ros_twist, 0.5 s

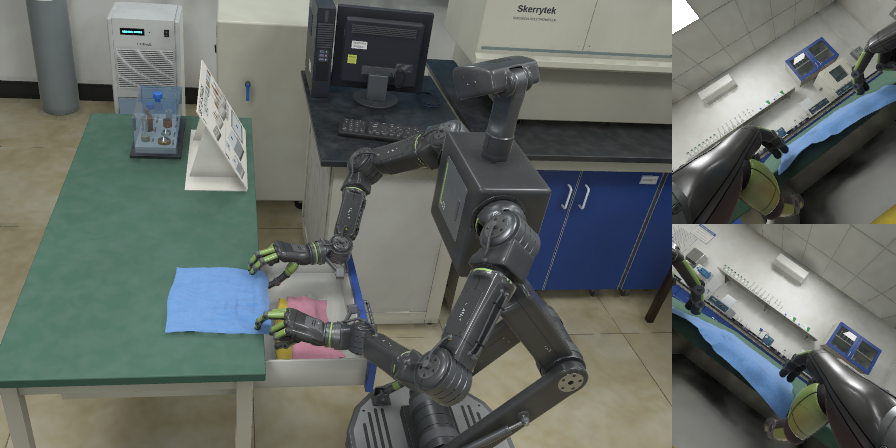R 530 -104 797, 74 15 -65, 64 13 76, 60, tips 15 9 124, 23 84 125, 6 85 125, -10 40 67, -22 39 59. L 519 113 793, 75 -19 -64, -62 14 -77, 60, tips 15 -9 125, 23 -84 125, 6 -84 125, -10 -40 66, -22 -39 59. Base. Camera 617 1334 1918, -15 -82 -55, -99 12 9

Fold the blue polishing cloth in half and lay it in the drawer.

right_twist: {linear: {x: 0.009, y: -0.001, z: -0.001}, angular: {x: 0.00, y: 0.00, z: 0.00}}
right_gripper: {position: 0.061}
right_thumb: {thumb_x: 0.000, thumb_y: 0.000, thumb_z: 0.000}
right_index: {index_x: 0.000, index_y: 0.000, index_z: 0.000}
right_middle: {middle_x: 0.000, middle_y: 0.000, middle_z: 0.000}
right_ring: {ring_x: 0.000, ring_y: 0.000, ring_z: 0.000}
right_little: {little_x: 0.000, little_y: 0.000, little_z: 0.000}
left_twist: {linear: {x: 0.023, y: -0.003, z: 0.003}, angular: {x: 0.00, y: 0.00, z: 0.00}}
left_gripper: {position: 0.060}
left_thumb: {thumb_x: 0.000, thumb_y: 0.000, thumb_z: 0.000}
left_index: {index_x: 0.000, index_y: 0.000, index_z: 0.000}
left_middle: {middle_x: 0.000, middle_y: 0.000, middle_z: 0.000}
left_ring: {ring_x: 0.000, ring_y: 0.000, ring_z: 0.000}
left_little: {little_x: 0.000, little_y: 0.000, little_z: 0.000}
cmd_vel: {linear: {x: 0.000, y: 0.000}, angular: {z: 0.000}}
